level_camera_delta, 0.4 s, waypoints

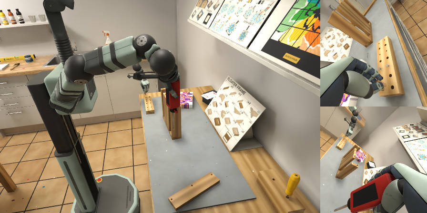R 12 343 646, 3 99 15, 26 -15 95, 25, tips -17 18 97, 17 51 103, 6 61 105, -12 60 102. L -166 718 1399, 0 100 -1, -61 1 79, 0, tips 13 -32 103, 20 -46 105, 5 -44 105, -8 -35 49. Base. Camera 816, -3 53 85, 100 7 0

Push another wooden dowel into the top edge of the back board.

R500499500500500500485t524546482i500479489m497486496r502490497 L500497500500500500500t500496499i500502499m500501499r500500500 B500500500
